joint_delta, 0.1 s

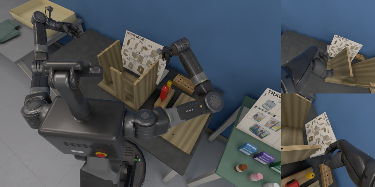R joints 75 64 -50 103 77 -78 15, 511 -315 341, 2 -1 -100, 94 34 2, 18, tips 14 31 125, 24 64 126, 7 63 125, -10 40 66, -22 40 59. L joints 78 27 -10 46 71 -100 20, 618 268 397, -29 -76 -58, -95 17 25, 44, tips 15 -17 124, 21 -77 126, 4 -76 125, -13 -77 122, -28 -79 109. Torso joints 287. Base. Camera -237 -235 1050, 56 6 -83, 11 -99 0

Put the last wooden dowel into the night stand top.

R452527484469456564511499t500500500i500499500m500500500r500500500l500500500 L501500500499500500500500t500500500i501500500m500500500r500499500l500500500 T499 B500500500
